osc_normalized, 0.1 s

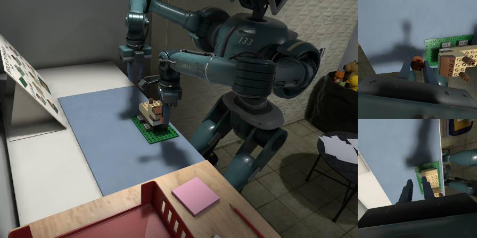R 390 -206 196, 0 -1 -100, -100 2 0, 24. L 378 22 145, 1 0 -100, -35 -94 0, 30. Base. Camera 795 682 659, -49 -68 -55, -85 52 11

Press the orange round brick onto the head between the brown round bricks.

[0.058, -0.092, -0.009, 0.000, 0.000, 0.000, 0.56, -0.037, -0.119, 0.059, 0.006, -0.005, 0.089, 1.00, 0.000, 0.000, 0.000]
